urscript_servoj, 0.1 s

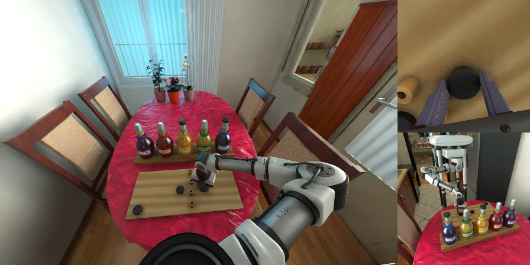R joints 76 95 -115 125 78 -67 83, 595 -110 786, 1 -1 -100, -53 -85 0, 41. Torso joints 662. Base. Head -11 40. Camera 253 -17 1464, 75 -15 -64, -20 -98 0
servoj([1.3225, 1.6514, -2.0097, 2.1894, 1.3619, -1.1695, 1.4559])
rq_move(159)
set_torso([0.662])
set_base([0.000, 0.000, 0.0000])
set_head([-0.1988, 0.6980])

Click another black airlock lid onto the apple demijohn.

servoj([1.3228, 1.7029, -1.9384, 2.1850, 1.4523, -1.1955, 1.4238])
rq_move(208)
set_torso([0.666])
